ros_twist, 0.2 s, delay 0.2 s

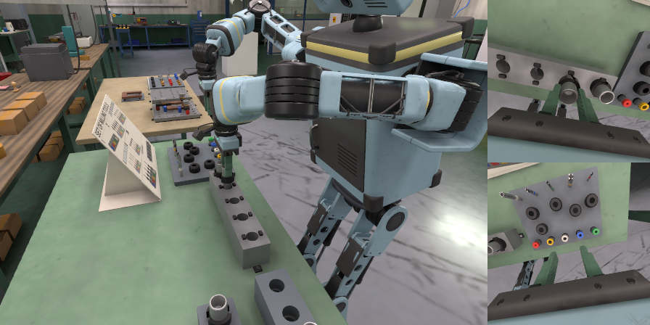R 376 -402 1059, -1 -1 -100, -1 -100 1, 43. L 398 -76 974, 0 0 -100, -1 -100 0, 31. Base. Camera 592 655 1413, -28 -83 -48, -95 32 1

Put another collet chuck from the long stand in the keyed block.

right_twist: {linear: {x: 0.000, y: 0.000, z: 0.000}, angular: {x: 0.00, y: 0.00, z: 0.00}}
right_gripper: {position: 0.043}
left_twist: {linear: {x: 0.000, y: 0.000, z: -0.043}, angular: {x: -0.03, y: 0.03, z: 0.00}}
left_gripper: {position: 0.000}
cmd_vel: {linear: {x: 0.000, y: 0.000}, angular: {z: 0.00}}
